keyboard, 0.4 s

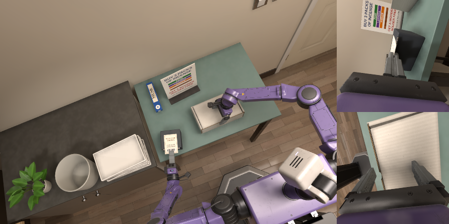R 71 1377 449, -28 95 -14, -33 4 94, 94. L -205 1410 243, -7 7 100, 0 100 -7, 0. Base. Camera 1488, -15 93 33, 99 16 0

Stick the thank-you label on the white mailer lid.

R> r7 L> r3 s1
